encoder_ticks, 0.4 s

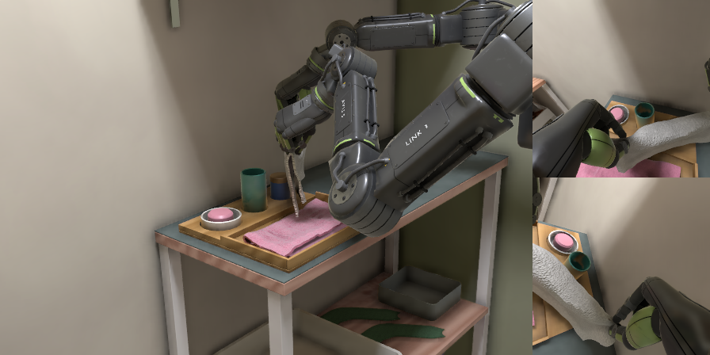R joints 82 12 -86 52 74 -50 -2, 681 -31 172, 12 -12 -99, 74 68 0, 1, tips 15 30 126, 18 46 124, 7 45 63, -10 43 56, -22 42 51. L joints 39 17 -39 108 4 -100 89, 553 110 172, 28 -31 -91, -73 -69 1, 0, tips 15 -43 122, 16 -59 124, 7 -44 63, -10 -43 56, -22 -42 51. Torso joints 466. Base. Camera -268 1046 544, 66 -68 -33, -73 -69 -4
2985,2181,1074,2642,2889,1479,2022,1,15,30,126,18,46,124,7,45,63,-10,43,56,-22,42,51,2493,2245,1602,3272,2094,910,3062,0,15,-43,122,16,-59,124,7,-44,63,-10,-43,56,-22,-42,51,466,0,0,2048

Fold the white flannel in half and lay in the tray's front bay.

2987,2203,1059,2707,2849,1471,2104,0,17,56,116,21,28,115,7,45,63,-10,44,56,-22,42,51,2479,2263,1610,3300,2110,914,3049,0,17,-56,117,18,-45,119,7,-44,63,-11,-42,56,-22,-42,51,466,0,0,2048
